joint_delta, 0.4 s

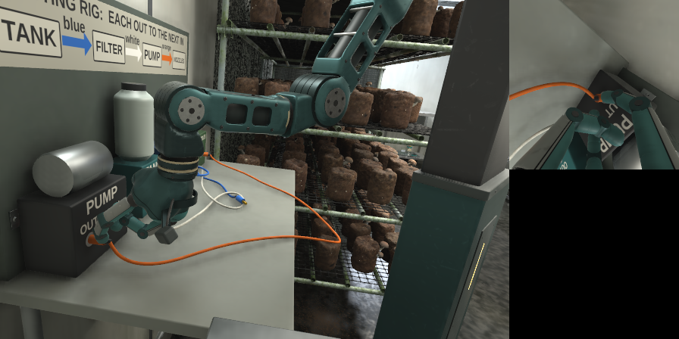R joints -81 25 68 -2 -92 40, 228 504 65, 51 44 -74, 56 48 68, 33, tips 0 30 106, 19 11 152, -19 11 152. Torso joints 811. Base. Camera -246 669 333, 69 -67 -28, -68 -73 9

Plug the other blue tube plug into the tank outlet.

R539428644508431298501t500499500i500501500m500500500 B500500500
